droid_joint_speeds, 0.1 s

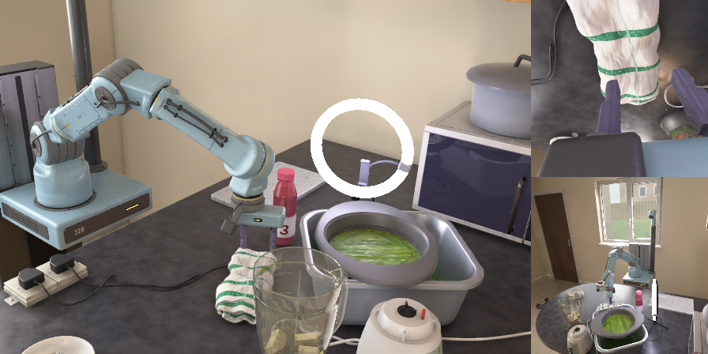R joints 10 53 23 65 -42 78 -128, 704 17 115, -1 0 -100, 87 49 -1, 50. Torso joints 590. Camera 1324 -762 716, -54 73 -41, 80 61 3

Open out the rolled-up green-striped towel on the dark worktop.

[0.00, 0.14, -0.01, 0.13, 0.04, -0.32, 0.17, 0.31, 0.000]
